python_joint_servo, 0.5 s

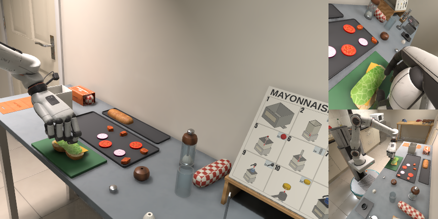R joints -46 13 105 -64 97 96, 479 245 61, 1 -2 -100, 39 -92 2, 28, tips 23 32 155, 23 101 157, 9 61 105, -14 57 94, -30 55 85. Torso joints 376. Base. Camera 176 -710 632, 57 72 -40, 80 -59 8
arm.servo_j([-0.811, 0.235, 1.833, -1.125, 1.688, 1.676])
arm.gripper.move(0.028)
arm.move_thumb(0.023, 0.032, 0.155)
arm.move_index(0.023, 0.101, 0.157)
arm.move_middle(0.009, 0.061, 0.105)
arm.move_ring(-0.014, 0.057, 0.094)
arm.move_little(-0.030, 0.055, 0.085)
torso.move(0.376)
base.move(0.000, 0.000, 0.000)

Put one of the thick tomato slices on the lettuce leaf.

arm.servo_j([-0.772, 0.308, 1.740, -1.126, 1.716, 1.649])
